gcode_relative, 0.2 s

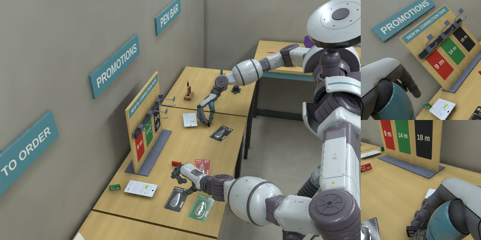R 618 -313 26, -23 49 -84, 91 42 0, 4, tips 21 44 153, 34 66 155, 9 71 154. L 578 372 168, 54 -12 -83, -72 43 -54, 40, tips 21 -16 153, 22 -100 154, 9 -54 93. Base. Camera 247 1332 1183, 26 -79 -56, -96 -29 -4

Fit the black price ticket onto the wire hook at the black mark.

T1 G91 G1 X0.6 Y0.8 Z13.1 A0.0 B0.0 C-0.5 S0.0
